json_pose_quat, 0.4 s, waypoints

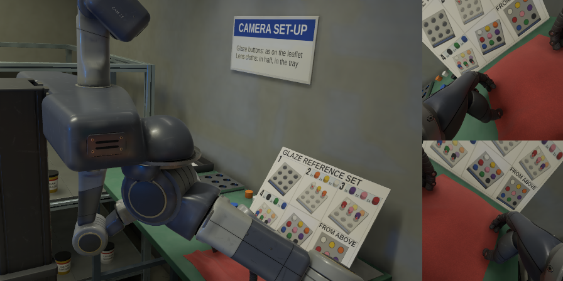R 430 -110 19, 1 8 -100, 100 -5 1, 50, tips 15 15 124, 24 80 125, 6 79 125, -10 40 66, -21 39 60. L 440 96 19, 1 -8 -100, -100 5 -1, 51, tips 15 -14 125, 24 -80 125, 6 -80 125, -10 -40 66, -21 -39 59. Base. Camera -183 -779 627, 52 82 -26, 85 -52 6
{"right": {"position": [0.430, -0.110, 0.019], "rotation": [0.025, -0.722, -0.691, -0.031], "gripper": 0.050, "thumb": [0.015, 0.015, 0.124], "index": [0.024, 0.080, 0.125], "middle": [0.006, 0.079, 0.125], "ring": [-0.010, 0.040, 0.066], "little": [-0.021, 0.039, 0.060]}, "left": {"position": [0.440, 0.096, 0.019], "rotation": [0.025, 0.690, -0.723, 0.031], "gripper": 0.051, "thumb": [0.015, -0.014, 0.125], "index": [0.024, -0.080, 0.125], "middle": [0.006, -0.080, 0.125], "ring": [-0.010, -0.040, 0.066], "little": [-0.021, -0.039, 0.059]}, "base": [0.000, 0.000, 0.000]}

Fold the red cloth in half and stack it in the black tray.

{"right": {"position": [0.430, -0.110, 0.020], "gripper": 0.060, "thumb": [0.015, 0.009, 0.124], "index": [0.024, 0.084, 0.125], "middle": [0.006, 0.085, 0.125], "ring": [-0.010, 0.040, 0.065], "little": [-0.021, 0.039, 0.059]}, "left": {"rotation": [0.021, 0.690, -0.723, 0.034], "gripper": 0.059, "thumb": [0.015, -0.010, 0.125], "index": [0.024, -0.084, 0.125], "middle": [0.007, -0.085, 0.125]}}
